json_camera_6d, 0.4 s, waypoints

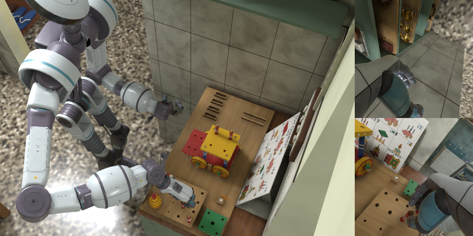R 22 354 1702, 3 54 84, 90 36 -26, 24, tips 22 36 153, 34 80 155, 9 80 154. L -39 -101 2292, -15 -59 79, -73 -48 -49, 56, tips 22 -19 153, 30 -96 155, 6 -96 154. Base. Camera 2585, -3 -54 -84
{"right": {"position": [0.022, 0.354, 1.702], "rotation": [0.439, -0.764, 0.473, 0.898, 0.356, -0.260], "gripper": 0.024, "thumb": [0.022, 0.036, 0.153], "index": [0.034, 0.080, 0.155], "middle": [0.009, 0.080, 0.154]}, "left": {"position": [-0.039, -0.101, 2.292], "rotation": [-0.672, 0.648, 0.359, -0.725, -0.480, -0.494], "gripper": 0.056, "thumb": [0.022, -0.019, 0.153], "index": [0.030, -0.096, 0.155], "middle": [0.006, -0.096, 0.154]}, "base": [0.000, 0.000, 0.000]}

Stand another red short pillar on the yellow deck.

{"right": {"position": [0.022, 0.366, 1.720], "rotation": [0.439, -0.764, 0.473, 0.898, 0.356, -0.260], "gripper": 0.016, "thumb": [0.022, 0.040, 0.153], "index": [0.034, 0.075, 0.155], "middle": [0.009, 0.075, 0.154]}, "left": {"position": [-0.039, -0.101, 2.292], "rotation": [-0.673, 0.647, 0.358, -0.725, -0.480, -0.494], "gripper": 0.056, "thumb": [0.022, -0.020, 0.153], "index": [0.030, -0.096, 0.155], "middle": [0.006, -0.096, 0.154]}, "base": [0.000, 0.000, 0.000]}
